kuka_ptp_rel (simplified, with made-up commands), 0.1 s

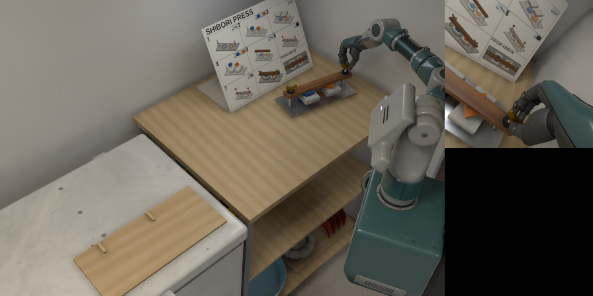R joints 89 106 -90 60 100 -52 -14, 286 -797 107, 2 0 -100, 81 -58 2, 7, tips 14 34 125, 24 57 125, 6 56 125, -10 43 56, -22 42 51. Torso joints 658. Base. Camera 116 753 1179, 27 -66 -70, -92 -38 0

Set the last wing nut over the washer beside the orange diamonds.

PTP_REL {A1 -0.01, A2 0.00, A3 -0.07, A4 0.05, A5 0.02, A6 0.08, A7 0.04}
GRIP(0.0)
